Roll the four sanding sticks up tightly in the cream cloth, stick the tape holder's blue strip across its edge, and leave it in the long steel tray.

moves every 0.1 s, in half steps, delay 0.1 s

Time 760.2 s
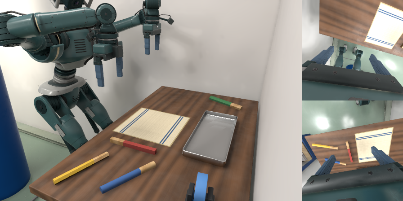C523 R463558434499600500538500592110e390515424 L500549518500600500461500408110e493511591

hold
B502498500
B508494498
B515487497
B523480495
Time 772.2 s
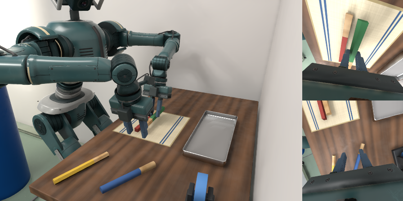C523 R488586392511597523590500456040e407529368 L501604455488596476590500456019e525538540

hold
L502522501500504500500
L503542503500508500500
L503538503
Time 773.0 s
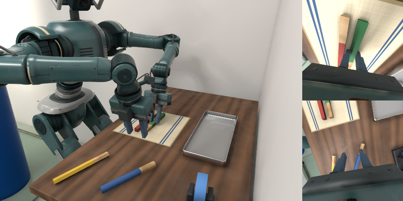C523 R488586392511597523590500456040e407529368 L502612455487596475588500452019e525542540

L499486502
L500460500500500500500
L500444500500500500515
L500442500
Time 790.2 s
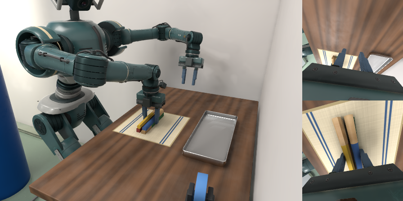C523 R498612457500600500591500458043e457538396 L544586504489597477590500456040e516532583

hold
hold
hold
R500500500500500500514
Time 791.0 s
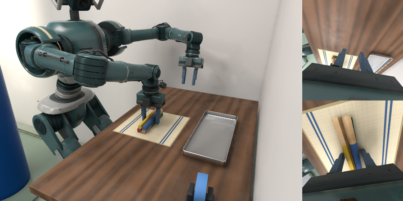C523 R498612457500600500591500458052e457538396 L544586504489597477590500456040e516532583

R500452500 L497516463507500498500
R507442485500500500471 L495528435512500495500
R517452456 L492540406518500492500
R529472424502502501500e471480469 L491548389520500489500e536498370
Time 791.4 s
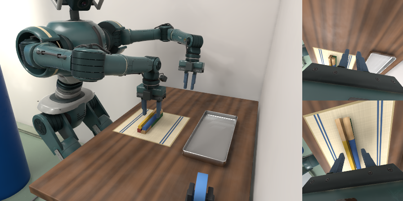C523 R499603455500600500591500459052e456534395 L543590494491598483590500456023e520532575

R538488401 L489550385522500487500e525502355
R543498389500502500500 L492540406518500489500e511506377
R547500382 L493528438511500494500e502504422
R541500395 L499512470505498497500
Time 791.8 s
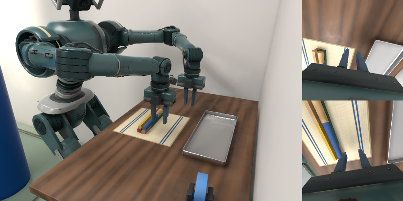C523 R507600433500600500590501457031e450531388 L541600472499600498589500455023e525533547

R532500417 L499506483503500497500
R521500442498502499500 L499504489
R513500466
R507500485
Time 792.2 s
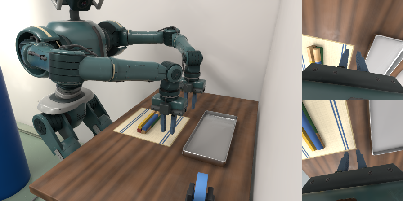C523 R513600417500600500590500457023e446533385 L541601468500600500590500455023e525533541

L500500500
hold
R500500500
hold
R503514503 L498514496
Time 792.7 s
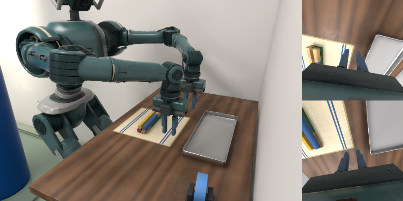C523 R514600416500600500590500457023e446533385 L541601468500600500590500455023e525533541

R508540509 L496540489
R509554514 L496554489
R509548511 L498550490500498500500
R506534505 L498534493
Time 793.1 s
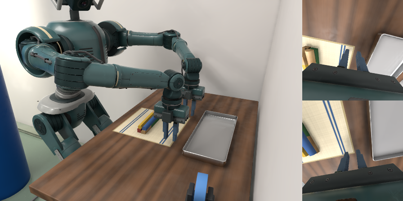C523 R515608418500600500590500457023e448536387 L540609466500600500590500456023e525537538

R500526503 L498524496
R500516500 L500516500
hold
hold
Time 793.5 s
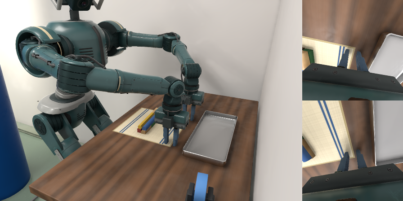C523 R516613418500600500590500456023e449539388 L540613466500600500590500456023e524540537

hold
R500502500
R500504500
R500506500
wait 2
L499506502
R497506500500498500495 L497506503500500500495
R496506502 L496506505
R495506503500500500490 L495506503502500501491
R495506503 L497506503
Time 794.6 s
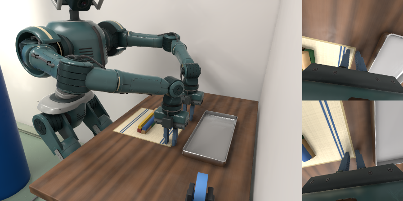C523 R515613419500600500590500457018e449539388 L539613466500600499590500456018e524540537

R496506502500500500495 L497506503500500500495
R495506503 L495506503
R497506500500500500503 L497506503501500498503
R497506500
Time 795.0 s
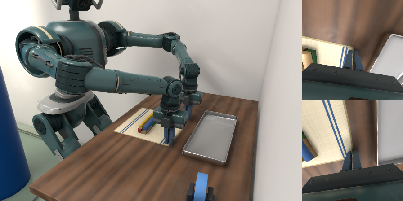C523 R515613419500600500590500457005e449539387 L538613466500600499590500456006e525540538

hold
R497506500499500502495 L497506503500500500495
hold
hold
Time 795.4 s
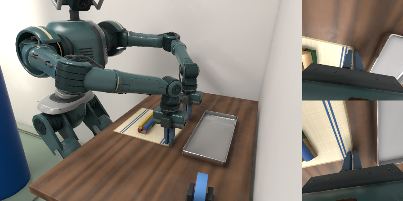C523 R514613419500600500590500457003e449539387 L538613466501600500590499456007e525540538

hold
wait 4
R499506502502500501511
hold
hold
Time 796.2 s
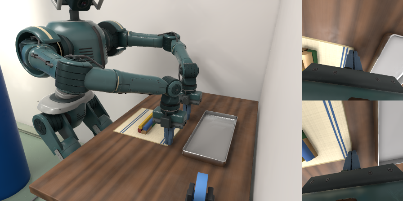C523 R514613419500600500590500457004e449539387 L538613466501600500590499456002e525540538

hold
R498502499
R500492500
R501474496500500500511
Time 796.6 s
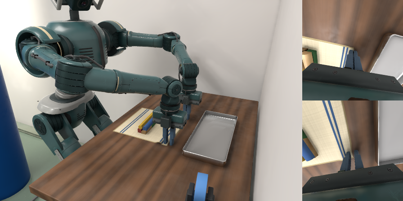C523 R514613419500600500590500457012e449539387 L538613466501600500590499456002e525540538

R504450490
R503442484
R502454486
R501472490
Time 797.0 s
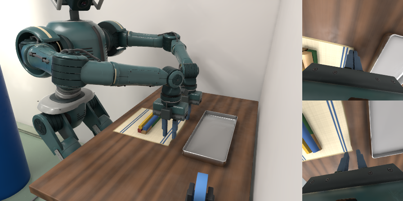C523 R514603417500600500590500457023e447535386 L538613466501600500590499456002e525540538

hold
hold
hold
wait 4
R509526511
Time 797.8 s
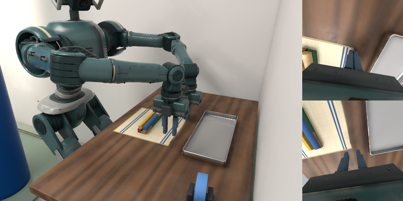C523 R514601416500600500590500457023e447534385 L538613466501600500590499456002e525540538

R515550519
R515554519
R512542510
R506528505
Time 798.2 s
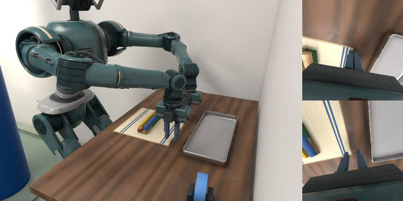C523 R517609419500600500590500457023e450538388 L538613466500600500590499456002e525540538

R502520501
R500512500
hold
hold
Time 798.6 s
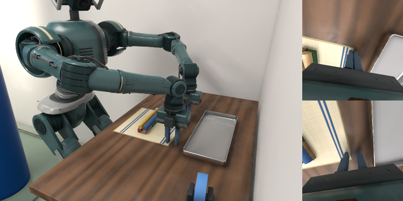C523 R517613420500600500590500457023e451540389 L538613466501600500590499456002e525540538

R500504500
R500506500
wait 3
R499506502500500500495
R496506502
R495506503500500500490
R496506502
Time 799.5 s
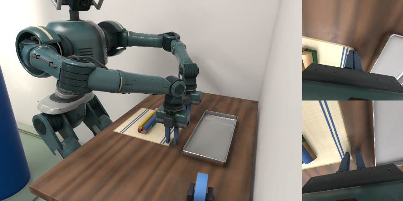C523 R517613420500600500590500457014e451540389 L538613466501600500590499456002e525540538

R496506502500498500496
R496506502
R496506502
R496506502500500500492
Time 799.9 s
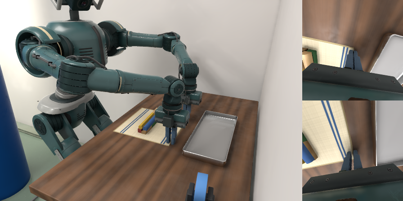C523 R516613420500600500591500458008e450540388 L538613466501600500590499456002e525540538

hold
hold
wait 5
R498506499499502502511
hold
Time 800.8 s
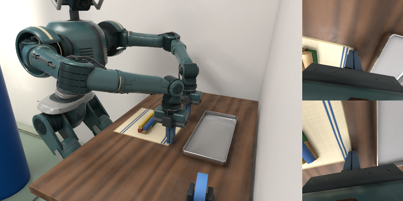C523 R516613421500600500591500458001e450540388 L538613466501600500590499456002e525540538

R498506499500500500500
hold
R500502500
R501492498
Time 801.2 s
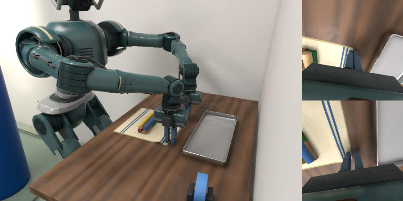C523 R516613421501600500591499458012e450540388 L538613466501600500590499456002e525540538

R502470494502500501511e501476498
R503444487e495468493
R502442483500500500500e489472491
R500458484e492478493
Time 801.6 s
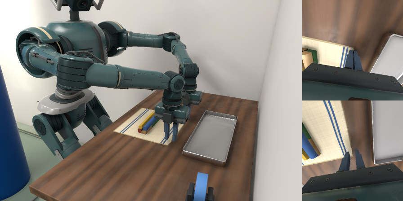C523 R516607419500600500591500458022e449536388 L538613467500600500590499456002e525540538

R501478493
hold
hold
hold
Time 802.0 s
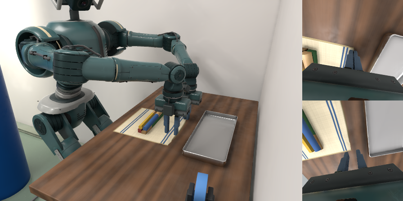C523 R516601417500600500591500458023e448533387 L538613466501600500590499456002e525540538

R500528503
R502554507
R501558508
R500544506500502500500
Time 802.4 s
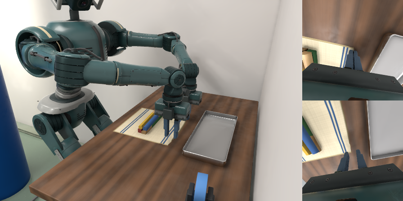C523 R516606418500600500591500458023e449536387 L538613466501600500590499456002e525540538

R500532503
R500522500
R500512500
hold
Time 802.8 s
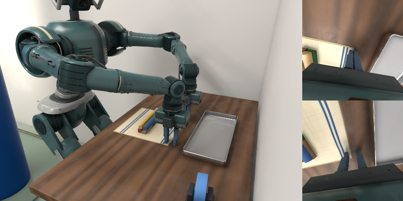C523 R516613419500600500590500457023e450539388 L538613466501600500590499456002e525540538

hold
hold
R497506500500500500495
R494506500
R494506500500500500494
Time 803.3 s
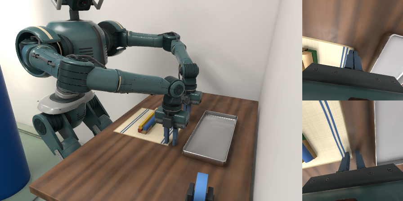C523 R516613419500600500590500457018e450539388 L538613466501600500590499456002e525540538

R494506500
R496506502500500500496
R493506502
hold
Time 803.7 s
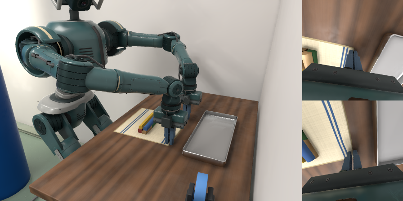C523 R515613420500600500590500457006e449539388 L538613466501600500590499456002e525540538

R497506500
hold
R497506500499500502495
hold
hold
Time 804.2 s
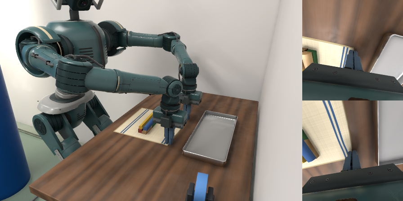C523 R514613420500600500590500457002e449539387 L538613466501600500590499456002e525540538

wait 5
R496490502 L497488503
R493472502 L493468505
R486446507500500497500 L486442507498500499500
R478430510498500493500 L477428512497500495500
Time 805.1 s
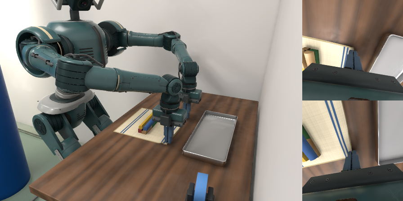C523 R514611420500600500590500457001e448538387 L537611467500600500590500456002e525538539

R467430516495500490500 L466428518495500490500
R459438520494500489500 L458434521495500488500
R449446525493500486500 L447444528495500488500
R441456528493500486500 L440456530493500486500
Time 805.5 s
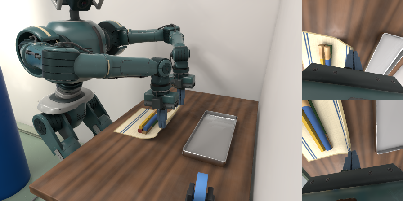C523 R507596423507600497590492457001e442530382 L530596470507600496590492456002e525530547

R436470531493500486500 L433468532493500486500
R431482533493500486500e471478485 L430480535493500486500e494476529
R436496531493500486500e478482492 L433496534493500486500
R440508530492500485500 L436510531493500483500
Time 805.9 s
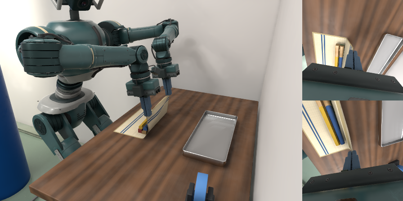C523 R494589430518598492588480458001e435524378 L516588477518598491588480457002e524524554

R445524527492500485500 L442524527493500483500
R449536522492500485500 L448536523493500483500
R457546519492500485500 L458548521493500483500
R467554516492500482500 L466556518493500483500
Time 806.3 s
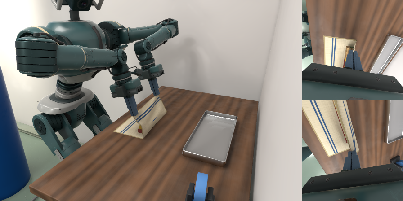C523 R482593435529594486585467459001e433525377 L504592483530594486585467459002e524525555

R480558511492500482500 L478560510490500484500
R489558506492500482500 L489560504490500484500
R500550500492498482500 L500552500492500482500e504540471
R510536495492498482500 L511538494492500482500
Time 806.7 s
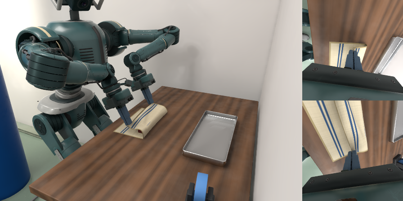C523 R477605438542589480580454461001e437534379 L498605486541589480580454461002e525534549

R518524489493500486500 L519526490493500486500
R520514489495500493500 L522516490497500492500
R515508492497500497500 L517508493498500496500
R508504497 L508504497
